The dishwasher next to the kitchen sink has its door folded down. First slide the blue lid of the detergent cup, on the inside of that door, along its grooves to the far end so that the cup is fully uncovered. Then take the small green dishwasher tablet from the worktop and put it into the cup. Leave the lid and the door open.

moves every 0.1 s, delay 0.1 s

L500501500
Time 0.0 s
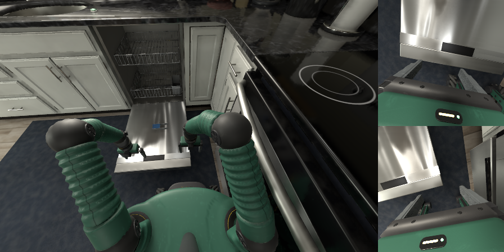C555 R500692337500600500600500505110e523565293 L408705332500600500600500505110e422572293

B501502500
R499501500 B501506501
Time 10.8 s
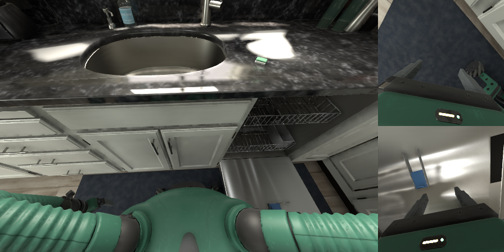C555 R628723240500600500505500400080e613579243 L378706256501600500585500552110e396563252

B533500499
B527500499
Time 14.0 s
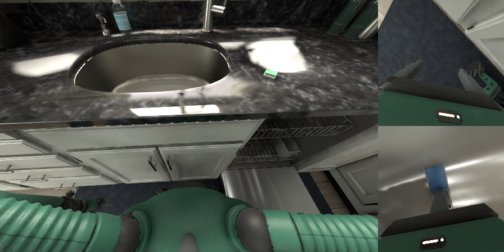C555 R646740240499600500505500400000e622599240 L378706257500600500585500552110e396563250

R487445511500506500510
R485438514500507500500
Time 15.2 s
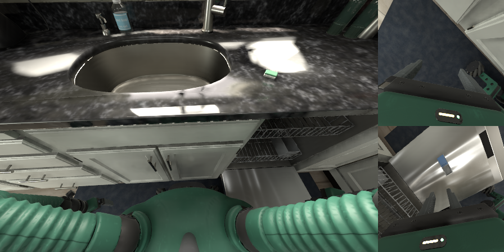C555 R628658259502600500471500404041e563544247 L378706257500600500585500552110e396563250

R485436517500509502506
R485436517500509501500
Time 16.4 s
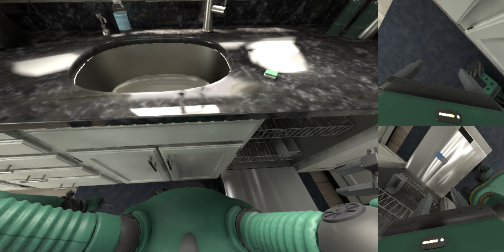C555 R616606272502600500448500414056e544542241 L378706257501600500585500552110e396564250

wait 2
R501501500
R501499500 L500498500
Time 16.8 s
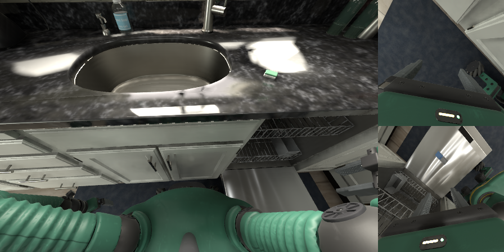C555 R617606272501600500448500414056e544542241 L378706257501600500585500552110e396564250

R501494500e500492500 L500493500e502490499
R500488499e500485500 L500487500e501484500
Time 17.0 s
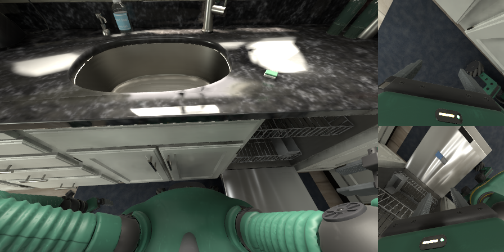C555 R617605272501600500448500414056e544542241 L378706257501600500585500552110e397563250

R500483499e500480500 L500483500e501479500
R500479500e500480500 L501479500e503476499
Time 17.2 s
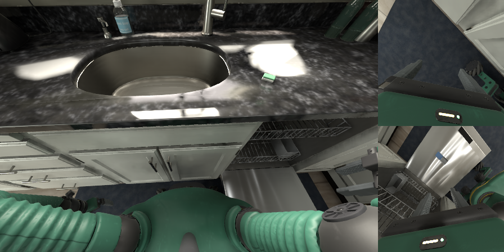C555 R616605272501600500448500414056e544542241 L378706257501600500585500552110e397563250

R501475500e501479500 L501474500e507472497
R501476499e501479500 L500475499e506473497
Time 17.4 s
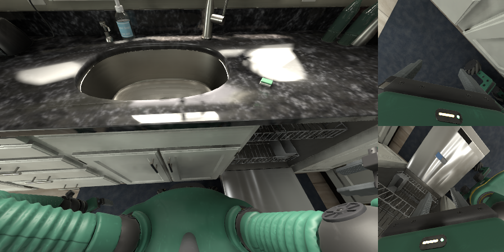C555 R617604272502600500448501414056e544542241 L378705257500600500585500552110e398562249

R501479499e501479500 L500478499e503476499
R500481500e500479500 L500480500e502477499
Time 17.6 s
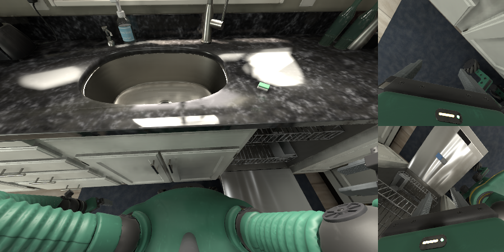C555 R617604272501600500448500414056e544542241 L378704256501600500585500552110e398562249

R500481500e500479500 L500480500e502477499
R500481500e500479500 L500481500e501478500
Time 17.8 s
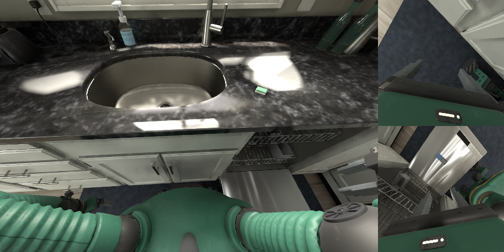C555 R616604272501600500448500414056e544542241 L378704257501600500585500552110e398562249

R501481499e500479500 L500481500e501477500
R501480500e500479501 L501480500e502477499
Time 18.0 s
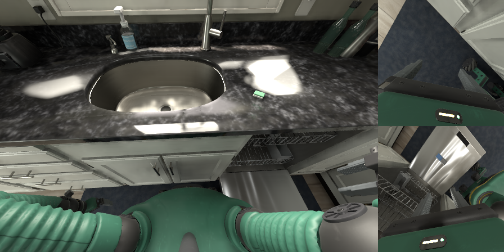C555 R617604272502600500448500414056e544542241 L378704257501600500585500552110e398562249

R501481500e500479500 L501480500e502477499
R500481499e500479500 L500480500e502477499
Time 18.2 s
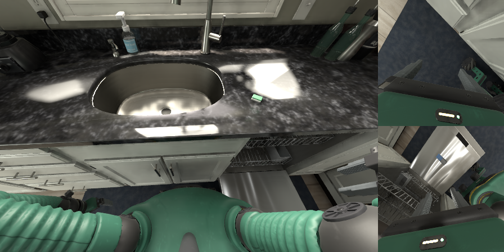C555 R617604272502600500448501414056e544543242 L378704257501600500585500552110e398563249

R500481499e500479500 L500480499e502477499
R500480500e500479500 L500480499e502477499
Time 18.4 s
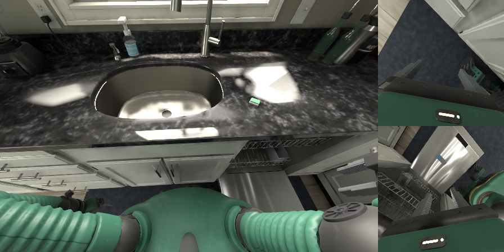C555 R616604272501600500448500414056e544542241 L378704257501600500585500552110e398562249

R501481500e501479500 L501481500e502477499
R501481499e501479500 L500480500e502477499
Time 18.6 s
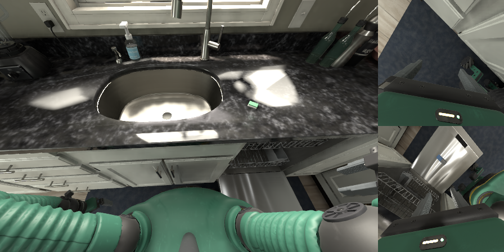C555 R616604272501600500448500414056e544543241 L378704256500600500585500552110e398563249

R501481499e500479500 L500480500e502477499
R500481499e500479500 L500480500e502477500
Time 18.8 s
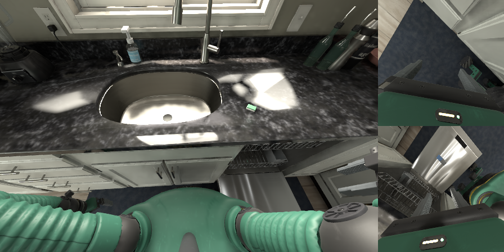C555 R617604272501600500448500414056e545542241 L378704257501600500585500552110e398562249

R500480500e500479500 L501480500e502477500
R501482500e500479500 L501482500e501478500
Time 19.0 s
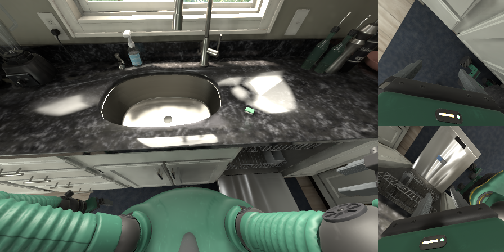C555 R616604272501600500448500414056e544542241 L378705257501600500585500552110e398562249

R501486500e500479500 L500486500e497482501
R500492499e500485500 L500491499e498487501
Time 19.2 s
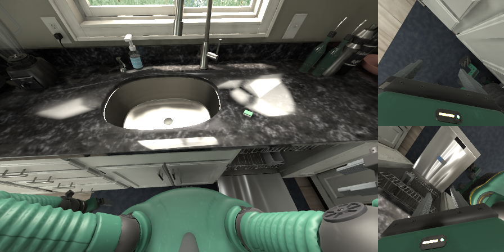C555 R617605272501600500448500414056e544542241 L378706257501600500585500552110e397563250

Le501493499
hold
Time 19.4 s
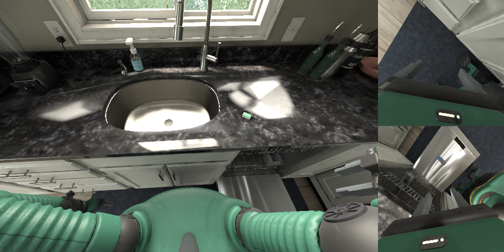C555 R616606272501600500448500414056e544542241 L378707256501600500585500552110e396564250

hold
R501500500
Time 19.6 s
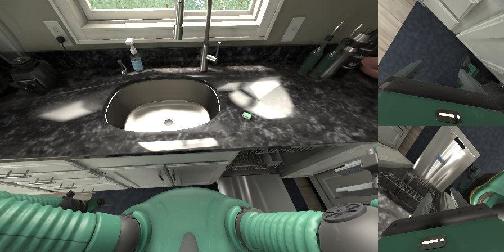C555 R616606272501600500448500414056e544542241 L378706256501600500585500552110e396564250

hold
R500500501
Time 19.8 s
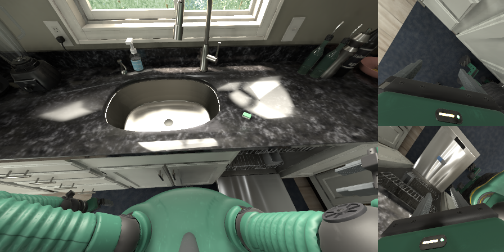C555 R617606272502600500448500414056e544542241 L378706256501600500585500552110e396564250

R497494508
R492488518501500501500
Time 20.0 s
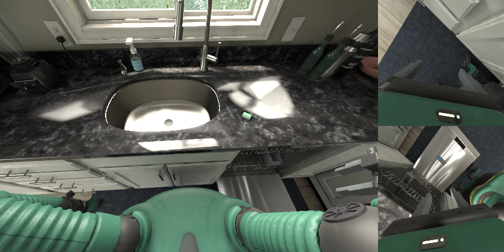C555 R616605274502600500448500414056e544542242 L378706256501600500585500552110e396564250

R483487532
R474489543500500501500
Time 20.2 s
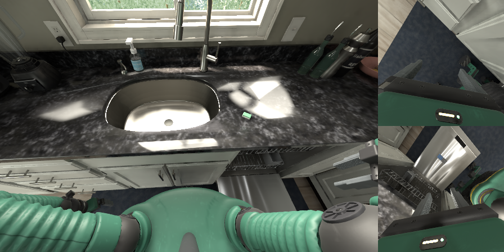C555 R613601280501600500448501414056e545542242 L378706257501600500585500552110e396564250

R467493549
R464497550
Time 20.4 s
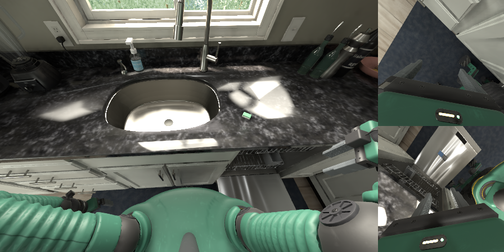C555 R606599290501600500448500414056e545542243 L378706256501600500585500552110e396563250

R463500550
R462502551
